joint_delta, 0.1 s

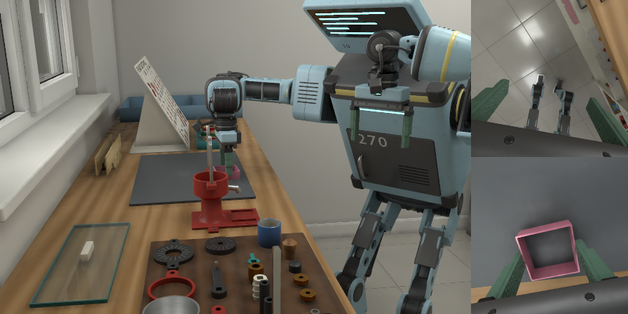R joints -47 98 81 125 92 -90 82, 397 -389 886, 1 0 -100, -63 -78 0, 70. L joints 145 30 -85 109 115 -98 82, 421 99 1051, 0 0 -100, 0 -100 0, 110. Torso joints 347. Base. Camera 1476 542 1328, -74 -61 -28, -63 77 -2

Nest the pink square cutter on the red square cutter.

R513501505499511487500495 B500500500
